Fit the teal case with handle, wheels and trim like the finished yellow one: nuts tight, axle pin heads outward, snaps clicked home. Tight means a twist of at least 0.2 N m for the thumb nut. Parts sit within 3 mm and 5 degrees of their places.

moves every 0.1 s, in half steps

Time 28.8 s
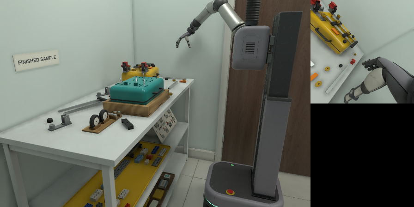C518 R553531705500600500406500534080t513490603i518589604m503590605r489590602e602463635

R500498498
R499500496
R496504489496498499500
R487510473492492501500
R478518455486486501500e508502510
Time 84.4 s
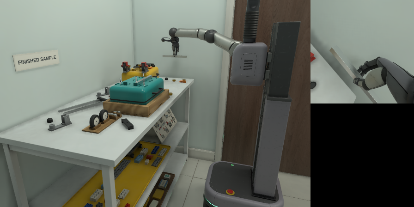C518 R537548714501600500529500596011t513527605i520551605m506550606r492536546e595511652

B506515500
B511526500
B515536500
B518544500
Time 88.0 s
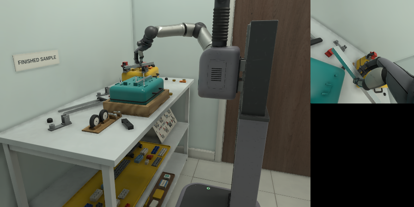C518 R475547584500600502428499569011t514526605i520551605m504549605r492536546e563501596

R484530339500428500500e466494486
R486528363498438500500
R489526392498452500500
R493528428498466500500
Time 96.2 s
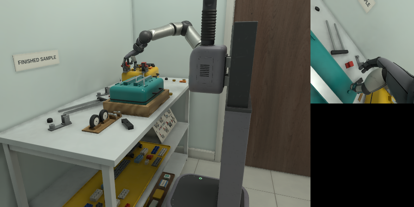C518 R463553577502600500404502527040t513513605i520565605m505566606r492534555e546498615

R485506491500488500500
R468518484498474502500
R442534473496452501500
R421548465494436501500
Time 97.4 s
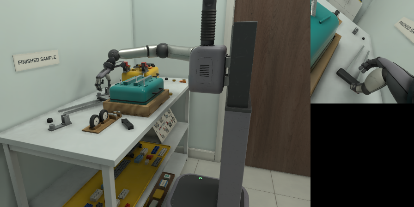C518 R426578561508599493428501431040t513513605i520565605m505566606r492534555e512529599

R476518486498478502500
hold
R498502498500496500500
hold
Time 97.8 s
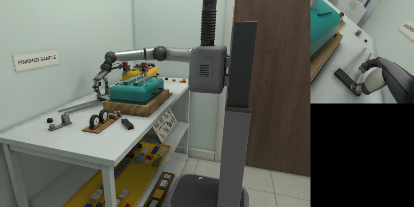C518 R424580560508599493433500426040t513513605i520565605m505566606r492534555e508533593

hold
hold
hold
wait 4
R500516500
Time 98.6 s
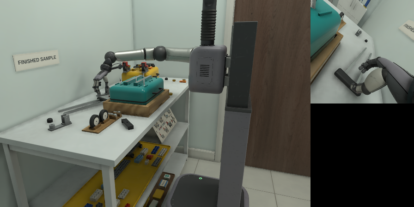C518 R424580560508599493433500426040t513513605i520565605m505566606r492534555e508533593

R500536502
R500554502
R499558504t500505500i500496500m500495500
R500554502t500506500i500495500
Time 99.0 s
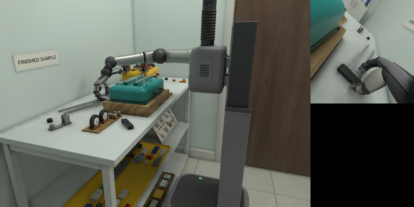C518 R424588560508599493433500426036t513515605i520563605m505563606r492534555e507536592

R500546500t500506500m500494500
R500528498t500505500i500496500m500494500
Rt500505500i500496500m500494500
Rt500505500i500496500m500494500
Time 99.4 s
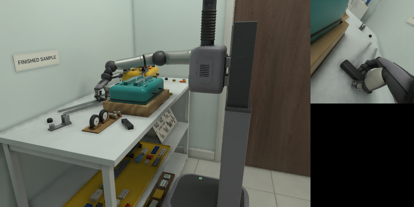C518 R424593561508599493433500426023t513521605i520558605m505556606r492534555e507539591

R502500498t500505500i500496500m500494500
Rt500499499i500496500m500499499
Ri500496500
Rt500502499i500499500m500498499
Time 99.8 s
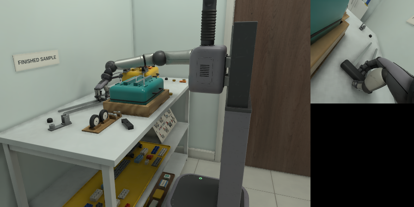C518 R424593560508599493433500426021t513520604i520554605m505555605r492534555e507539591

Rt500510499i500499500m500495499
Rt501516497i499496499m500493498r500500498
Rt501519495i499493498m500491497
Rt501517495r500500497
Rt501517495i499492497m499490496
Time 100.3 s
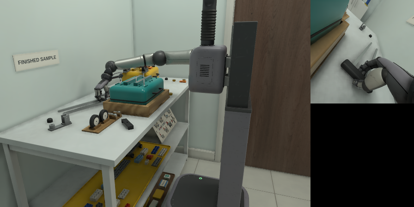C518 R424593561508599493433500426018t513524605i520554605m506554606r492534553e507539591

Rr500500498
Rr500500498
hold
Rr500500498
hold
Rm500490496r500501498
R500494498
R502474498
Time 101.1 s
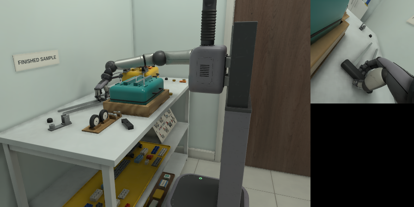C518 R424593561508599493433500426018t513523605i520554605m505554605r492535548e507539591

R504452501
R508440503500498500500i499493498r500501499
R516438511
R535428531500494502500e529466552
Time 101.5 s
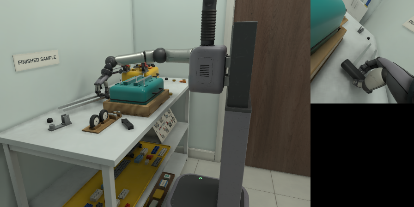C518 R425585561508599493434501425018t513524605i520554605m505554606r492535548e508535593

R556414551498492502500e553462577
R577398571498490502500e565458589
R586392576498488502500
R583402572498488502500
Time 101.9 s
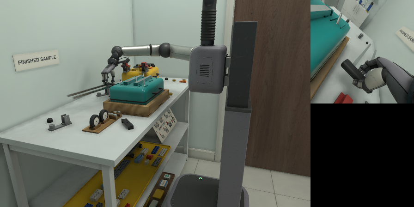C518 R435571571508599493437499422018t513524605i520555605m505554606r492536547e517528607

R570418561498490502500
R560438549498492500500
R555452546498492500500
R568454561498490500500
